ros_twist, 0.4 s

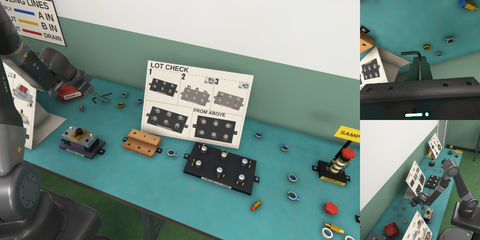R 554 146 139, 48 -23 -85, 42 91 0, 5. Base. Camera -40 -415 716, 70 23 -68, 36 -93 5

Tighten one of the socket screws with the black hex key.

twist: {linear: {x: -0.090, y: -0.042, z: 0.052}, angular: {x: 0.34, y: 0.72, z: 0.03}}
gripper: {position: 0.000}
cmd_vel: {linear: {x: 0.000, y: 0.000}, angular: {z: 0.000}}
